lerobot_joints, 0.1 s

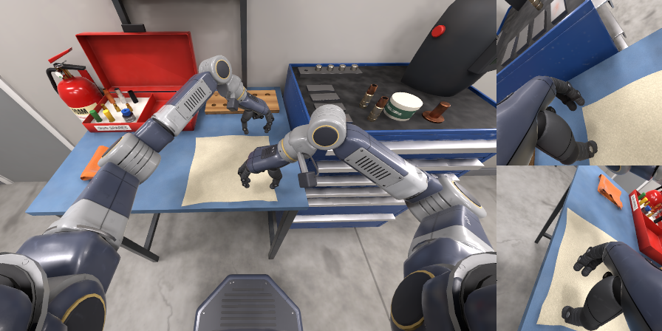R joints 41 68 -73 112 84 -77 -14, 384 -33 905, 0 1 -100, 17 98 0, 55, tips 15 12 124, 24 82 126, 6 82 126, -10 40 66, -21 40 59. L joints 6 77 -57 48 83 -77 -44, 609 -30 905, 0 -1 -100, -20 98 -1, 56, tips 15 -11 124, 24 -82 126, 6 -82 125, -10 -39 65, -21 -38 58. Torso joints 486. Base. Head 0 52. Camera 109 -1 1340, 61 0 -79, 0 -100 0
{"right_j1.pos": 40.5, "right_j2.pos": 68.0, "right_j3.pos": -72.6, "right_j4.pos": 112.1, "right_j5.pos": 84.0, "right_j6.pos": -77.3, "right_j7.pos": -14.1, "right_grip.pos": 57, "right_thumb_x.pos": 14.6, "right_thumb_y.pos": 11.9, "right_thumb_z.pos": 124.1, "right_index_x.pos": 24.1, "right_index_y.pos": 81.9, "right_index_z.pos": 125.6, "right_middle_x.pos": 6.1, "right_middle_y.pos": 82.0, "right_middle_z.pos": 125.7, "right_ring_x.pos": -9.7, "right_ring_y.pos": 39.8, "right_ring_z.pos": 65.7, "right_little_x.pos": -21.3, "right_little_y.pos": 39.6, "right_little_z.pos": 58.9, "left_j1.pos": 6.4, "left_j2.pos": 77.0, "left_j3.pos": -56.5, "left_j4.pos": 48.1, "left_j5.pos": 82.9, "left_j6.pos": -77.2, "left_j7.pos": -44.5, "left_grip.pos": 58, "left_thumb_x.pos": 15.3, "left_thumb_y.pos": -11.4, "left_thumb_z.pos": 124.3, "left_index_x.pos": 23.6, "left_index_y.pos": -82.2, "left_index_z.pos": 125.8, "left_middle_x.pos": 5.9, "left_middle_y.pos": -82.2, "left_middle_z.pos": 125.4, "left_ring_x.pos": -9.6, "left_ring_y.pos": -39.5, "left_ring_z.pos": 65.1, "left_little_x.pos": -20.8, "left_little_y.pos": -38.4, "left_little_z.pos": 58.3, "t1.pos": 485.7, "forward.pos": 0.0, "left.pos": 0.0, "turn_left.pos": 0.0, "pan.pos": 0.0, "tilt.pos": 51.9}

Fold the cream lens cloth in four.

{"right_j1.pos": 42.2, "right_j2.pos": 67.9, "right_j3.pos": -73.6, "right_j4.pos": 112.1, "right_j5.pos": 84.7, "right_j6.pos": -76.3, "right_j7.pos": -16.2, "right_grip.pos": 58, "right_thumb_x.pos": 14.7, "right_thumb_y.pos": 11.1, "right_thumb_z.pos": 124.0, "right_index_x.pos": 24.1, "right_index_y.pos": 82.1, "right_index_z.pos": 125.5, "right_middle_x.pos": 6.1, "right_middle_y.pos": 82.3, "right_middle_z.pos": 125.6, "right_ring_x.pos": -9.7, "right_ring_y.pos": 39.8, "right_ring_z.pos": 66.3, "right_little_x.pos": -21.2, "right_little_y.pos": 39.6, "right_little_z.pos": 59.5, "left_j1.pos": 6.0, "left_j2.pos": 76.6, "left_j3.pos": -56.3, "left_j4.pos": 47.8, "left_j5.pos": 83.1, "left_j6.pos": -76.9, "left_j7.pos": -44.8, "left_grip.pos": 58, "left_thumb_x.pos": 14.6, "left_thumb_y.pos": -11.8, "left_thumb_z.pos": 124.5, "left_index_x.pos": 23.9, "left_index_y.pos": -82.3, "left_index_z.pos": 125.8, "left_middle_x.pos": 6.0, "left_middle_y.pos": -82.5, "left_middle_z.pos": 125.3, "left_ring_x.pos": -9.6, "left_ring_y.pos": -40.6, "left_ring_z.pos": 65.8, "left_little_x.pos": -20.7, "left_little_y.pos": -38.4, "left_little_z.pos": 59.0, "t1.pos": 485.8, "forward.pos": 0.1, "left.pos": 0.0, "turn_left.pos": 0.0, "pan.pos": -0.1, "tilt.pos": 51.9}
